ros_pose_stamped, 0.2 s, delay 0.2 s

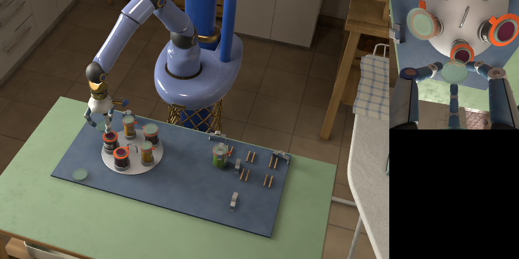R 487 -174 130, 0 0 -100, 97 -24 0, 52, tips 0 -34 146, 30 17 146, -30 17 146. Base. Camera 1719 542 1537, -67 -20 -72, -31 95 3
pose: {position: {x: 0.4875, y: -0.1744, z: 0.1301}, orientation: {x: 0.788, y: 0.616, z: 0.000, w: 0.001}}
gripper: {position: 0.0525}
thumb: {thumb_x: 0.0000, thumb_y: -0.0337, thumb_z: 0.1463}
index: {index_x: 0.0298, index_y: 0.0174, index_z: 0.1465}
middle: {middle_x: -0.0300, middle_y: 0.0171, middle_z: 0.1460}
base: {forward: 0.0000, left: 0.0000, turn_left: 0.000}

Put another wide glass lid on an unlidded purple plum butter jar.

pose: {position: {x: 0.4997, y: -0.1463, z: 0.1190}, orientation: {x: 0.788, y: 0.616, z: 0.001, w: -0.001}}
gripper: {position: 0.0376}
thumb: {thumb_x: 0.0000, thumb_y: -0.0239, thumb_z: 0.1436}
index: {index_x: 0.0176, index_y: 0.0098, index_z: 0.1428}
middle: {middle_x: -0.0187, middle_y: 0.0105, middle_z: 0.1425}
base: {forward: 0.0000, left: -0.0001, turn_left: 0.000}
